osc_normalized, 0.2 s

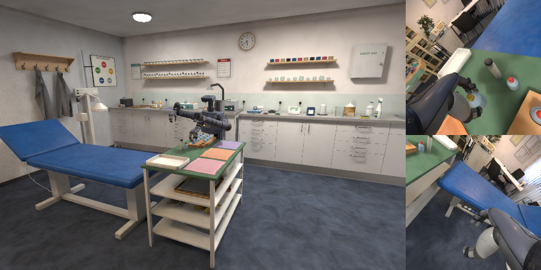R 436 -273 173, 0 0 -100, 97 26 0, 57, tips 15 11 124, 24 83 125, 6 83 125, -10 40 66, -21 39 60. L 668 409 104, 1 0 -100, -100 1 -1, 31, tips 15 -22 124, 25 -68 126, 7 -67 125, -10 -43 56, -22 -42 51. Base. Camera 1876 1905 625, -64 -73 -24, -75 67 -1

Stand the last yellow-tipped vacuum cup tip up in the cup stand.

[0.000, 0.000, 0.000, 0.000, 0.000, 0.000, -0.18, 0.000, 0.000, 0.000, 0.000, 0.000, 0.000, 0.000, 0.000, 0.000, 0.000, 0.000, 0.000, 0.000, 0.000, 0.000, -0.209, -0.041, -0.001, 0.001, 0.003, -0.095, 0.67, 0.000, 0.000, 0.000, 0.000, 0.000, 0.000, 0.000, 0.000, 0.000, 0.000, 0.000, 0.000, 0.000, 0.000, 0.000, 0.000, 0.000, 0.000]
